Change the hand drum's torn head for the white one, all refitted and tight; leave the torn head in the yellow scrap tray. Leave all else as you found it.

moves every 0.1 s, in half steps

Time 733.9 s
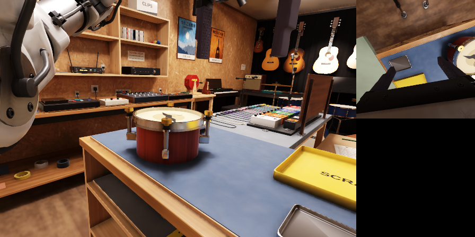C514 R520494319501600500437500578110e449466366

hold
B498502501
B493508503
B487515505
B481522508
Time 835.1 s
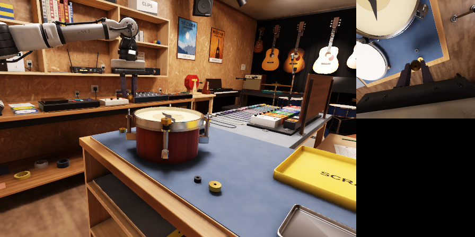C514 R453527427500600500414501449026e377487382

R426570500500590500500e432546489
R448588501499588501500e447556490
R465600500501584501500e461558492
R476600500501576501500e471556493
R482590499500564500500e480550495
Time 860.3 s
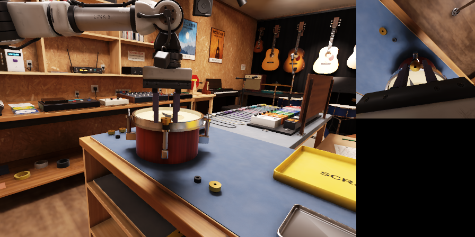C514 R494531365500600500400500494036e405479357

R500500500500614500500
R500500500501614499500e500518506
R501500501501614499500
R500500500501614501500e503514503
R500500500500614500500
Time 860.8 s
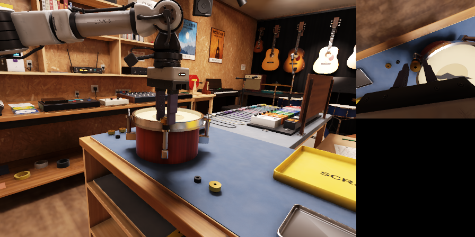C514 R494531365500600500447500585036e405484358

R500498500500614500500e500512503
R500500500500614500500
R501500499501614499500e503514503
R500502500501614499500e501508501
R500500500501614501500
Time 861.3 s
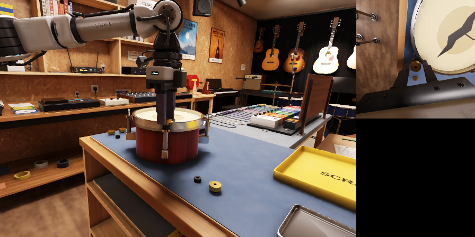C514 R494531365500600500549500587036e406488359

R500498500500614500500e501510501
R500500500500614500500
R500500500501614499500e500514503
R501502499501614499500
R500500500500614500500e501510501
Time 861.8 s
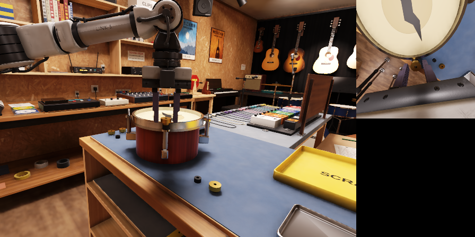C514 R494531365500600500600500499036e406492359

R500500500500614500500e503504500
R500500500500614500500e500502500
R500500500501606499464e494480497
R500500500501566499500
R500500500500524500500
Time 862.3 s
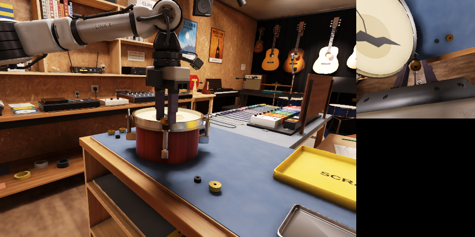C514 R494531365500600500567500426028e406490359

R500500500
hold
hold
R500500500500492500500
R500500500500450500500e499490499
R500500500500406500500
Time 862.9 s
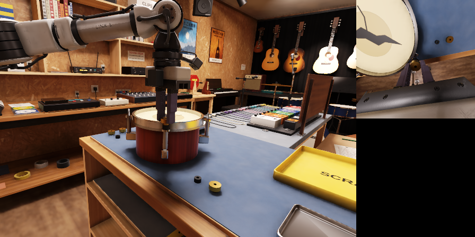C514 R494531365500600500577500436026e406489359

R499500501500384500500e499488499
R499500501499380501500e497484497
R499500501499380501500
R499500501500380500500e498480496
R499500501500380500500
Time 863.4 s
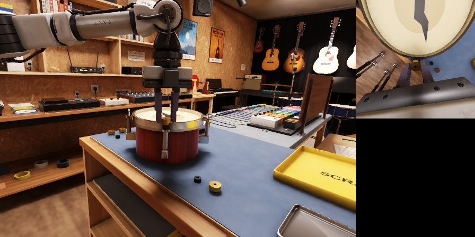C514 R495531365500600500592499540026e405485358

R499500501499380501500e498482496
R499502501499380501500
R499502501499380501500e497478494
R497502500499380501500
R497502500499380501500e498478493
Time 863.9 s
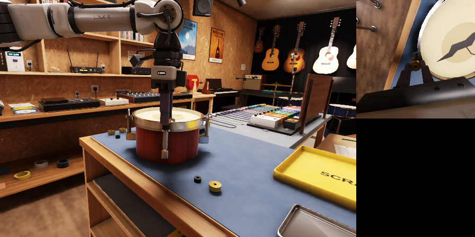C514 R495531365500600501503499600026e405480357

R497502500499380501500
R497502500497380500500e498478493
R497502500497380500500
R497500500497380500500e500498500
R497500500497380500500
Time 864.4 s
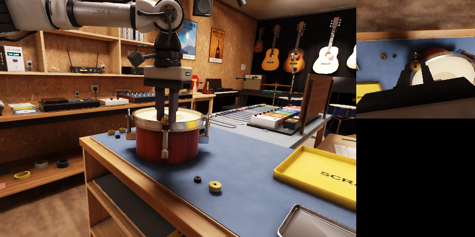C514 R495531365500600501411500546026e405475356

R499500499497380500500
R499500499499380501500e499506501
R499500499499380501500
R499500499499380501500
R499500499499390501510e499506501
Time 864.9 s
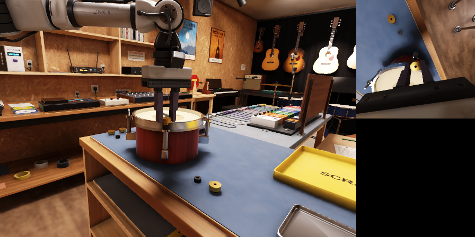C514 R495531365500600500414500449026e405475355

R499500499500432500500
R500500500500474500500
hold
hold
hold
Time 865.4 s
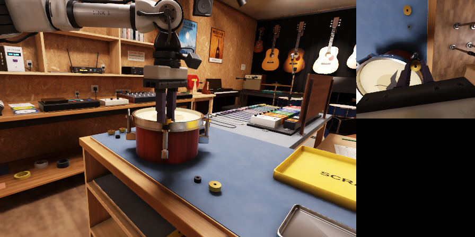C514 R495531365500600500442500418026e405476356

hold
hold
hold
hold
R500500500500548500500
R500500500500596500500
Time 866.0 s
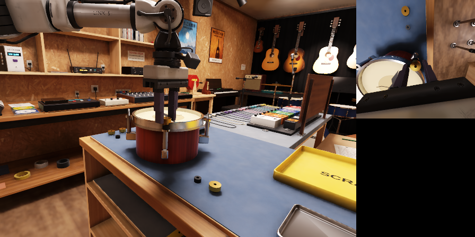C514 R495531365500600500431500427036e405477356

R500502500500612500500e502522507
R500500500500614500500
R499500499500614500500e502514504
R500500500500614500500
R500500500500614500500e502516504
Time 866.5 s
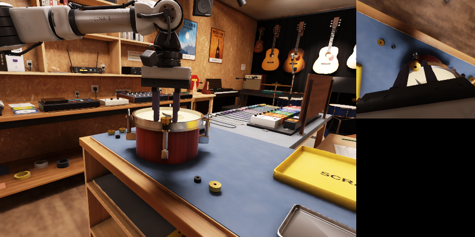C514 R494531365500600500403500525036e405483358

R500502500500614500500
R500500500501614499500e500512503
R500500500501614499500
R500498500501614499500
R500500500500614500500e506514503
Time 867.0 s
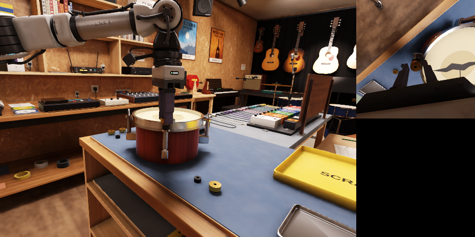C514 R494531365501600500475500597036e405488359

R500502500501614501500
R500500500503614500500e504508501
R501500499501614499500
R500500500500614500500e501508501
R500500500500614500500
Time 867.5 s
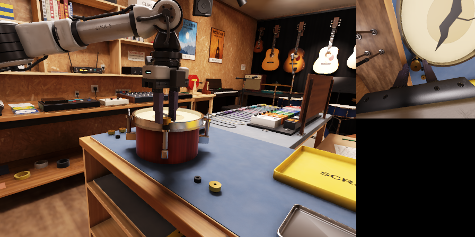C514 R494531365500600500573500568036e406491359

R500500500500614500500e500504500
R500500500500614500500
R500500500501614499500e500500500
R500500500501614499500e496484499
R500500500500606500464e497482497
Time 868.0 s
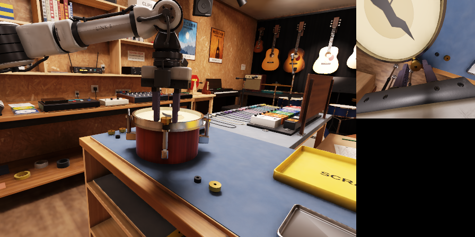C514 R494531365500600500595500469036e406490359

R500500500500568500500
hold
hold
hold
hold
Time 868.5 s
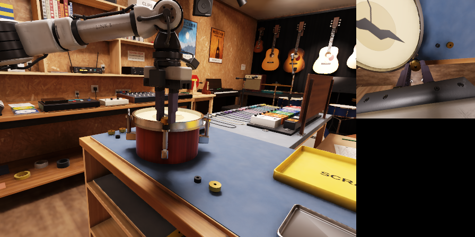C514 R495531365500600500581500442026e406490359

R500500500500492500500
R500500500500450500500
R500500500500406500500e499490499
R500500500500386500500
R499500501500382500500e497482497
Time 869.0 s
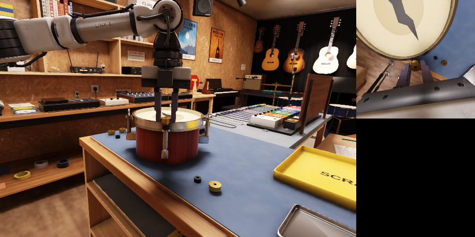C514 R495531365500600500600500507026e406488359

R499500501499382501500
R499500501499382501500e497486497
R499500501499382501500
R499500501499382501500e498482496
R499500501499382501500
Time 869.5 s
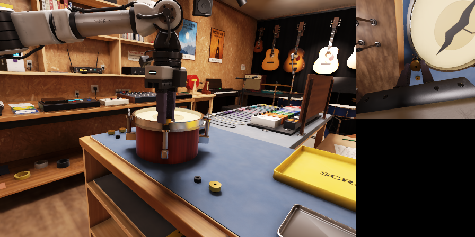C514 R495531365500600500538499592026e405484358

R499500501499380501500e497478494
R499500501499380501500
R497500500499382501500e500480494
R497500500499382501500
R497500500497382500500e497480494
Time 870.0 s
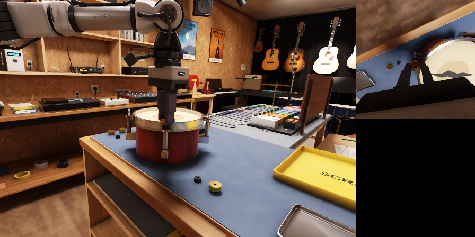C514 R495531365500600501434499575026e405479357

R497500500497382500500
R497500500499380501500e500476492
R499500499499380501500e499496499
R499500499500382500500
R497500500500382500500
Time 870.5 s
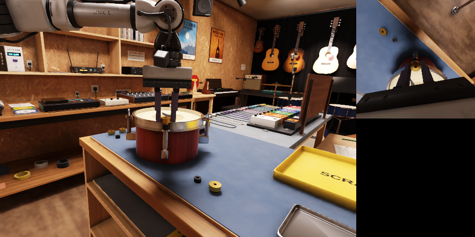C514 R494531365500600501403500474026e405476356

R500500500497382500500e500502500
R500498500497382500500
R500498500500390500500
R500496500500430500500
R500494500
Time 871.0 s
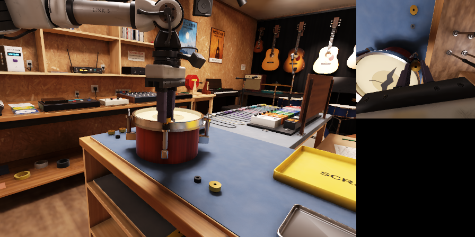C514 R494530365500600500457500410026e405474355

R500494500500496500500
hold
hold
hold
R500486500
R500470500
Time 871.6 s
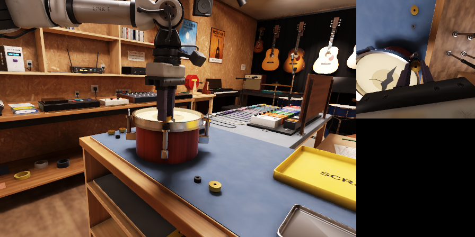C514 R494529365500600500457500410026e405473355

R500462500
R500464500
R500478500
R500492500
hold
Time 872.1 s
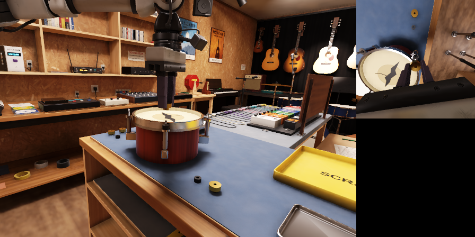C514 R494522365500600500457500410026e405471354

hold
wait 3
R525502488500522500500
R553504475500546500500e554510495
R578506463500564500500e576514488
R591506456501576499500e591520483
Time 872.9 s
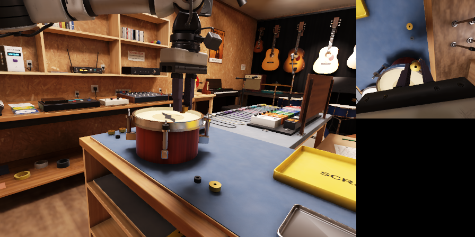C514 R507523359500600499427499432026e415473353

R597508453501582499500e598524476
R597510453501584499500e596524469
R591520456501588499500e591528466
R585532461501590499500e579530464
R571552467501588499500e565538470
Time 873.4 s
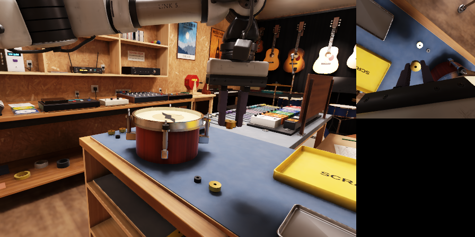C514 R532529347499600500400499506026e440480344

R556570475501588499500e549548479
R540588483501588499500e529550489
R526598489501586499500e520552496
R519596491501578499500e514554499
R515588492499566499500e510548498
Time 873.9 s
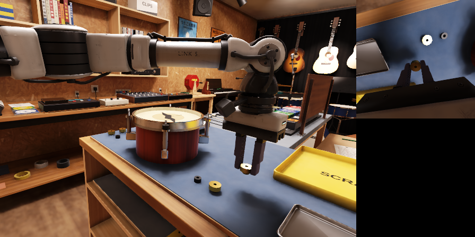C514 R540553343500600500433500574026e450494341

R510566495499542499500
R503544500500520500500
R500522500
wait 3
R500500500500500500511
hold
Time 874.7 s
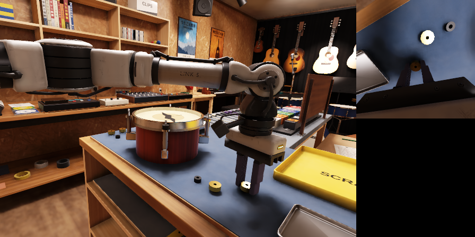C514 R541562343500600500445500583026e451500341

hold
hold
hold
hold
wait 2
R500488500
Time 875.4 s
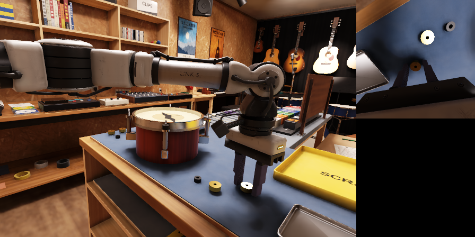C514 R541562343500600500445500583037e451500341

R499474501500502500500
R496458502500512500500
R493446502500528500500
R490426505501552499500e489460503
R485412508501570499497e486450503
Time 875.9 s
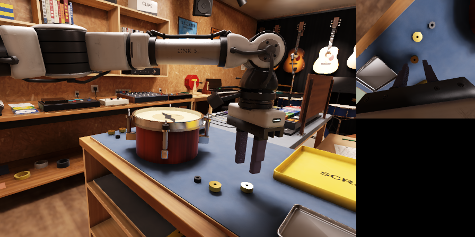C514 R540549344500600500464500593037e449494341

R476406511501580501500
R469414513501584501500
R458432519500584500500
R446448526500584500500e450476528
R432468533500584500500e438482535
